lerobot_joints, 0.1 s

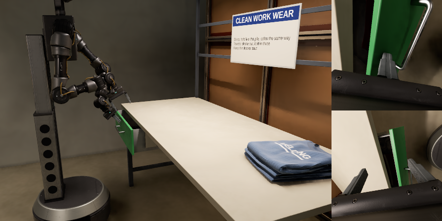R joints -12 9 -12 124 -14 -84 -65, 395 -213 940, 44 3 -90, -90 -6 -44, 96. L joints 44 4 -131 75 -4 -72 46, 397 59 758, 65 4 -76, -76 -4 -65, 0. Torso joints 942. Base. Camera 158 -1963 1340, 29 93 -24, 95 -30 -1
{"right_j1.pos": -12.4, "right_j2.pos": 9.2, "right_j3.pos": -11.7, "right_j4.pos": 123.8, "right_j5.pos": -13.6, "right_j6.pos": -84.1, "right_j7.pos": -64.8, "right_grip.pos": 87, "left_j1.pos": 43.6, "left_j2.pos": 3.7, "left_j3.pos": -130.7, "left_j4.pos": 75.1, "left_j5.pos": -3.5, "left_j6.pos": -71.8, "left_j7.pos": 46.2, "left_grip.pos": 0, "t1.pos": 942.4, "forward.pos": 0.0, "left.pos": 0.0, "turn_left.pos": 0.0}

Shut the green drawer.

{"right_j1.pos": -12.4, "right_j2.pos": 9.3, "right_j3.pos": -11.8, "right_j4.pos": 123.8, "right_j5.pos": -13.6, "right_j6.pos": -84.1, "right_j7.pos": -64.7, "right_grip.pos": 87, "left_j1.pos": 44.3, "left_j2.pos": 3.8, "left_j3.pos": -130.0, "left_j4.pos": 73.3, "left_j5.pos": -3.7, "left_j6.pos": -70.0, "left_j7.pos": 45.7, "left_grip.pos": 0, "t1.pos": 942.5, "forward.pos": 0.2, "left.pos": 0.0, "turn_left.pos": 0.0}
